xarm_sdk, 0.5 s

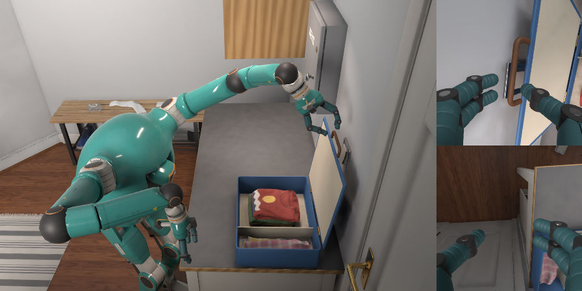R 442 -255 204, 13 6 -99, -43 90 0, 60, tips 0 -39 145, 12 38 146, -12 38 146. L 724 205 464, 65 11 -75, -67 -38 -64, 27, tips 0 23 145, 12 -21 147, -12 -22 147. Base. Camera 940 -883 1187, -41 69 -59, 88 48 -4
right.set_servo_cartesian([441.9, -255.1, 203.8, 180.0, 8.3, -154.7])
right.set_gripper_position(403)
right.move_thumb(0.0, -39.1, 145.2)
right.move_index(11.5, 37.9, 146.3)
right.move_middle(-11.5, 37.9, 146.2)
left.set_servo_cartesian([723.5, 205.2, 463.6, -139.7, -10.1, -68.7])
left.set_gripper_position(185)
left.move_thumb(0.0, 22.9, 145.3)
left.move_index(11.5, -21.4, 146.5)
left.move_middle(-11.5, -21.8, 146.8)
base.move(0.0, 0.0, 0.0)

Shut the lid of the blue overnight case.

right.set_servo_cartesian([441.9, -255.2, 204.1, 180.0, 8.3, -154.8])
right.set_gripper_position(406)
right.move_thumb(0.0, -39.4, 145.2)
right.move_index(11.5, 38.2, 146.3)
right.move_middle(-11.5, 37.6, 146.1)
left.set_servo_cartesian([733.4, 206.2, 452.7, -139.7, -10.1, -68.7])
left.set_gripper_position(186)
left.move_thumb(0.0, 22.8, 145.6)
left.move_middle(-11.5, -21.5, 147.0)
base.move(-0.1, 0.0, 0.0)
